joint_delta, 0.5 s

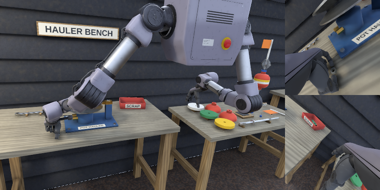R joints -27 6 129 3 -65 4, 330 -290 143, 0 0 -100, 100 0 0, 96, tips 15 -12 123, 26 105 124, 5 106 125, -16 106 122, -40 102 103. L joints -10 39 72 56 -30 -21, 372 565 -2, 0 0 -100, -100 -2 0, 14, tips 15 -26 109, 23 -67 110, 5 -43 74, -11 -40 66, -27 -38 59. Torso joints 578. Base. Camera -671 552 580, 86 -40 -31, -40 -92 8

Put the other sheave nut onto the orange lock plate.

Rt500500500 L500500500500500500491t500494500i499507500m500500500r500500500l500500500 B500500500
